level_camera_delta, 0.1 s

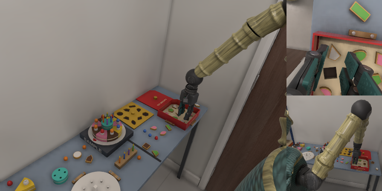R 297 640 855, 0 100 0, -71 0 71, 32. Base. Camera 714, 5 53 84, 100 -10 0

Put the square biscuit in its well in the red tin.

R486495488500515500511 B500500500
